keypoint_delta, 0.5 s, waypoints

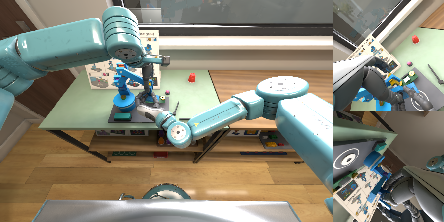R -74 330 325, -5 4 100, -100 0 -5, 12, tips 15 32 124, 23 56 125, 6 61 126. L -71 284 355, 0 100 1, 0 1 -100, 75, tips 15 -1 124, 24 -92 126, 6 -92 125. Base. Camera 1274, 0 80 59, 100 0 0

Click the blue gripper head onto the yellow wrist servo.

R500500498489500499512500501t500518494i499496499m500486493 L500486499499500506500499497t500499500i500500500m500500500 B500500500
